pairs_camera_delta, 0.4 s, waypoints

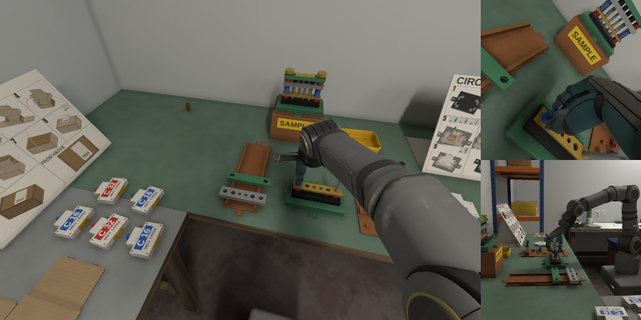R 162 45 626, 0 79 61, 24 -60 77, 16, tips 12 24 106, 19 51 103, 4 52 103. Base. Camera 1345, 0 -73 -69

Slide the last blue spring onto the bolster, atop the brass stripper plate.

position x=-1 y=-14 z=-13 grip=+16 thumb thumb_x=+1 thumb_y=-7 thumb_z=-1 index index_x=+0 index_y=+9 index_z=+1 middle middle_x=+0 middle_y=+9 middle_z=+2 | base forward=+0 left=+0 turn_left=+0.0
